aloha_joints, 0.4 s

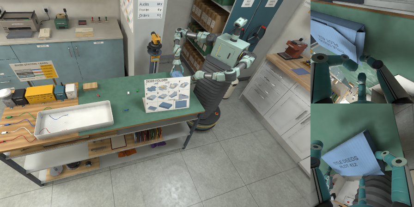R joints 57 79 -78 123 -116 65 20, 380 -322 45, 17 34 -93, -98 -4 -19, 125, tips 0 -99 137, 37 21 147, -61 35 147. L joints 89 5 -118 94 -117 33 -166, 468 -150 38, 12 -55 -83, -17 81 -56, 10, tips 0 1 147, 17 -9 108, -16 -10 108. Torso joints 383. Base. Camera 1660 519 1162, -51 -43 -74, -72 69 10
[1.556, 0.094, -2.066, 1.646, -2.037, 0.583, -2.895, 0.07, 0.000, 0.001, 0.147, 0.017, -0.009, 0.108, -0.016, -0.010, 0.108, 0.994, 1.378, -1.358, 2.139, -2.019, 1.133, 0.344, 0.88, 0.000, -0.099, 0.137, 0.037, 0.021, 0.147, -0.061, 0.035, 0.147, 0.383, 0.000, 0.000, 0.000]

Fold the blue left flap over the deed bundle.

[1.629, 0.250, -2.017, 1.913, -2.260, 0.714, -2.645, 0.14, 0.000, 0.012, 0.152, 0.017, -0.009, 0.108, -0.016, -0.010, 0.108, 0.983, 1.629, -1.308, 2.239, -1.809, 0.932, 0.410, 0.89, 0.000, -0.099, 0.137, 0.038, 0.022, 0.147, -0.061, 0.035, 0.147, 0.383, 0.000, 0.000, 0.000]
